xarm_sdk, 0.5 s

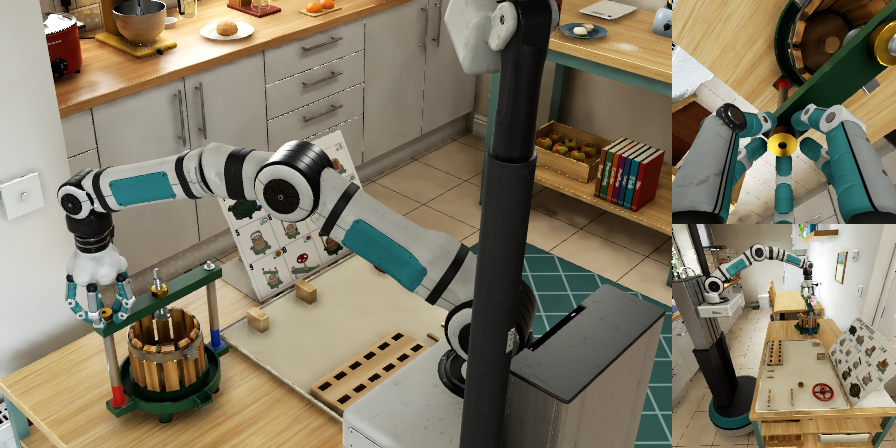R 714 274 265, 0 0 -100, -98 18 0, 35, tips 0 -25 147, 24 -8 147, 15 20 146, -15 21 147, -25 -8 146. Base. Camera -503 912 1251, 60 -61 -52, -72 -70 0
arm.set_servo_cartesian([713.6, 274.4, 264.5, 179.9, 0.1, -100.3])
arm.set_gripper_position(186)
arm.move_thumb(0.0, -25.2, 146.6)
arm.move_index(24.4, -7.8, 146.7)
arm.move_middle(14.7, 20.3, 146.4)
arm.move_ring(-15.2, 20.6, 146.9)
arm.move_little(-24.6, -8.2, 146.3)
base.move(0.0, 0.0, 0.0)

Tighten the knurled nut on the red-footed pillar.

arm.set_servo_cartesian([713.7, 274.8, 265.0, 179.9, 0.0, -106.3])
arm.set_gripper_position(134)
arm.move_thumb(0.0, -22.5, 145.9)
arm.move_index(15.3, -4.7, 146.9)
arm.move_middle(12.6, 16.4, 146.7)
arm.move_ring(-12.4, 16.4, 146.5)
arm.move_little(-17.6, -5.2, 146.4)
base.move(0.0, -0.2, 0.0)
